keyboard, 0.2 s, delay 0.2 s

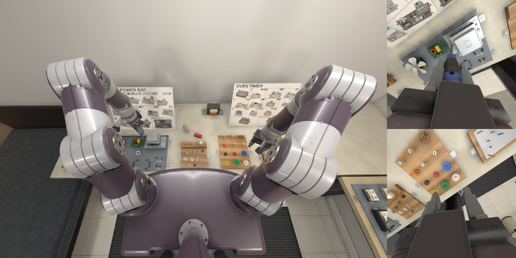R 327 697 279, 0 100 0, 89 0 -46, 52. L -303 692 383, 0 100 0, 76 0 -66, 32. Base. Camera 905, 0 87 48, 100 0 0

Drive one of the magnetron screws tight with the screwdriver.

L> a1 f1 w1 q25 x32
